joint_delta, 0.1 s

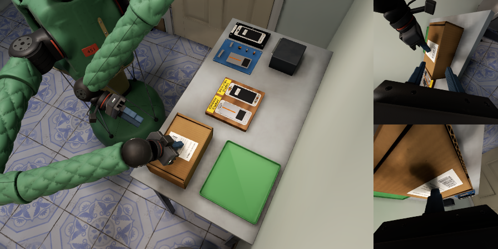R joints 94 47 -87 111 113 -55 -28, 734 -47 100, 4 67 -74, -100 6 -1, 0. L joints 132 0 -115 128 -109 99 54, 577 -105 134, 84 33 -42, -39 -15 -91, 50. Torso joints 457. Base. Camera 1064 -233 996, -37 26 -89, 66 75 -6

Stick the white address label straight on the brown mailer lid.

R498499500499500501499500 L506495500501508496504500 B500500500
